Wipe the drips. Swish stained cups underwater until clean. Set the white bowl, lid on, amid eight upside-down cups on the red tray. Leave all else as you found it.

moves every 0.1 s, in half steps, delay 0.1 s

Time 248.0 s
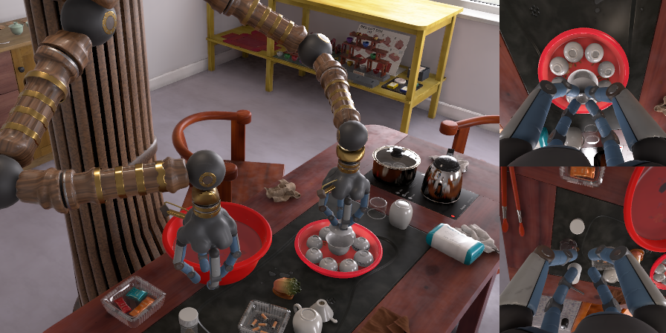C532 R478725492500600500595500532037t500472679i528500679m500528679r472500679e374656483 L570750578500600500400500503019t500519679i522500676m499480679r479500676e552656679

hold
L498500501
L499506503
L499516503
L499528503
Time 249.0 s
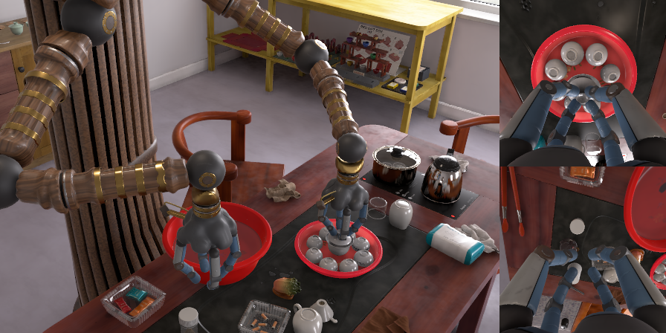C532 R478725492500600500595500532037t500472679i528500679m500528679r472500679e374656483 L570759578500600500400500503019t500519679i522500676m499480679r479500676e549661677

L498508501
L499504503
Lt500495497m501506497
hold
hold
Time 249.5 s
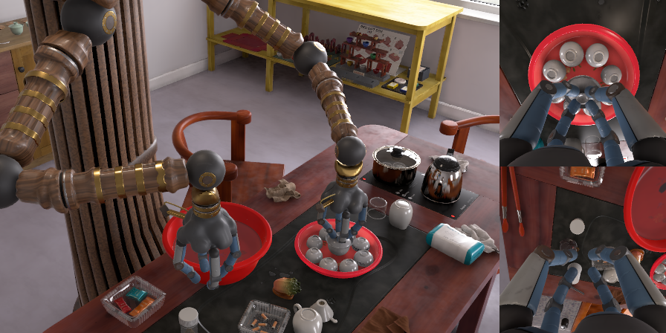C532 R478725492500600500595500532037t500472679i528500679m500528679r472500679e374656483 L570761578500600500400500503019t500519678i522500676m500480679r479500676e548662676

L499500503500502500500t500498499m501504498
Lt500499500m500501500
Lt500501500i501500500m500499500r499500500
L498500501500498500500t500502500i502500500m500498500r498500500
L500502500t500503500i503500500m500498500r497500500e502494487
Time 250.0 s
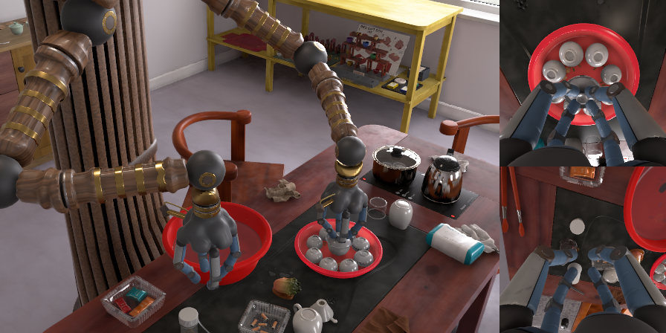C532 R478725492500600500595500532037t500472679i528500679m500528679r472500679e374656483 L570761578500600500400500504021t500520678i523500676m499479679r478500676e548662676

L501502502m500498500r498500500
Lt500502500i500500501m500498500r501500500
L498496504i498500500r502500500
L499484503i496500500r503500500
L499468503t500504500i497500500m500497500r501500501
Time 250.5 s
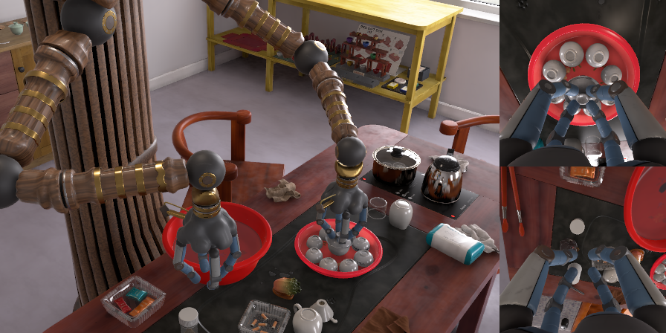C532 R478725492500600500595500532037t500472679i528500679m500528679r472500679e374656483 L570761578500600500400500503027t500522678i524500676m499476679r478500676e549661676

L498456508i500500501r499500501
L498450520i502500502r497500502
L498448545i503500502m501499500r497500501e516480544
L497446566t500500501i503500502r497500501e515478565
L497446583r498500501e510480577
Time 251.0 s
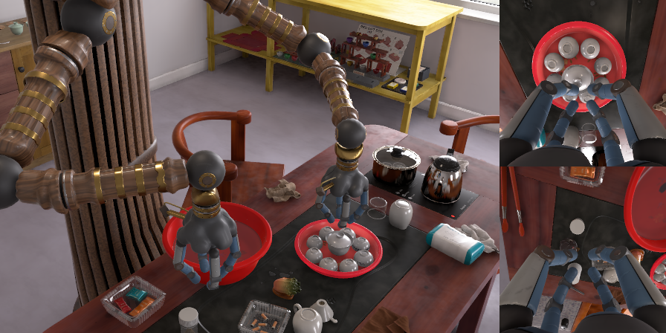C532 R478725492500600500595500532037t500472679i528500679m500528679r472500679e374656483 L570749584501600500400501503033t500526678i524500678m500474679r476500678e552657683

L498448589i502500501e506480582
L496448590e501480582
L495448588e499478582
L498448589
L496452585
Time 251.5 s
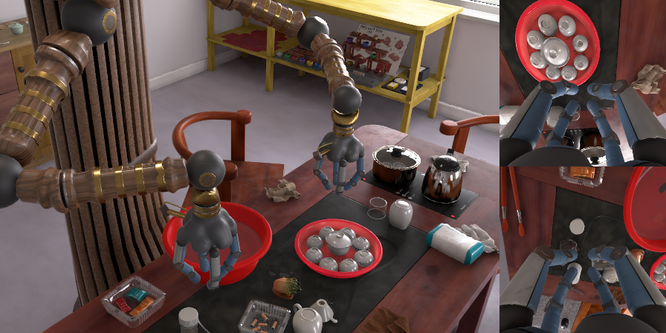C532 R478725492500600500595500532037t500472679i528500679m500528679r472500679e374656483 L569735607501600499400501503033t500526679i526500679m500474679r474500679e553652708

L496460569
L497474548
L501488525
hold
L498498501
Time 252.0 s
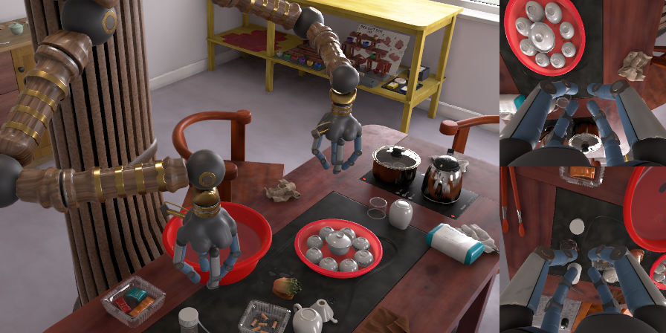C532 R478724492500600500595500532037t500472679i528500679m500528679r472500679e374656483 L569727620500600499400500503033t500526679i526500679m500474679r474500679e550648723

hold
hold
hold
L499500505
hold
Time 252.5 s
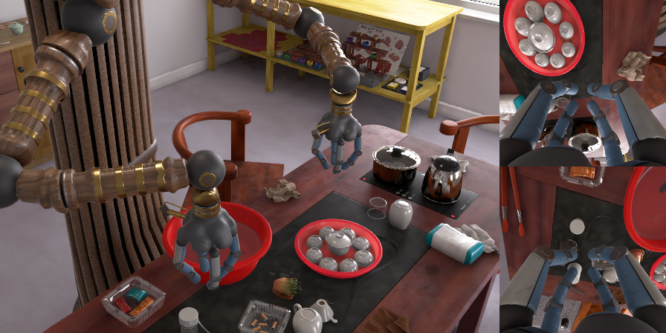C532 R478725492500600500595500532037t500472679i528500679m500528679r472500679e374656483 L568727620500600500400500503033t500526679i526500679m500474679r474500679e550648723

hold
hold
L499498503
hold
hold
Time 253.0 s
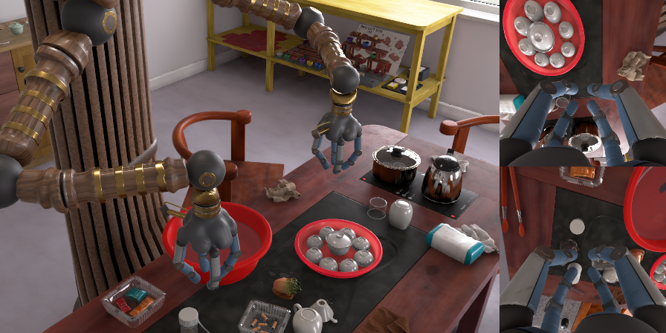C532 R478725492500600500595500532037t500472679i528500679m500528679r472500679e374656483 L569727620500600500400500503033t500526679i526500679m500474679r474500679e550648723

hold
hold
hold
hold
hold
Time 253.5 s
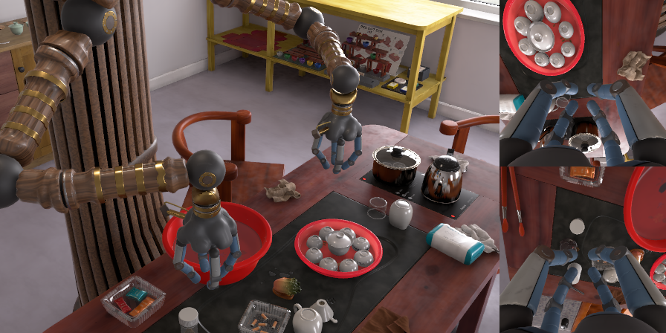C532 R478725492500600500595500532037t500472679i528500679m500528679r472500679e374656483 L569727620500600500400500503033t500526679i526500679m500474679r474500679e550648723

hold
hold
hold
hold
hold
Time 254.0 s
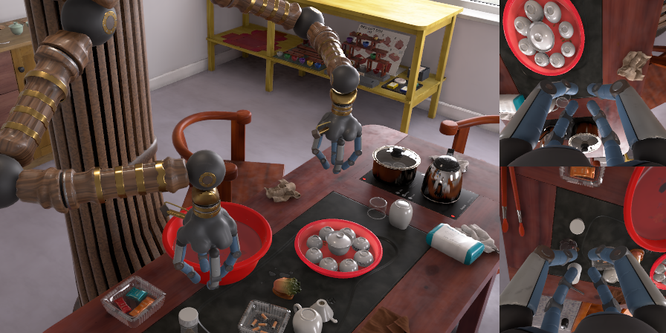C532 R478725492500600500595500532037t500472679i528500679m500528679r472500679e374656483 L569727620500600500400500503033t500526679i526500679m500474679r474500679e550648723

done
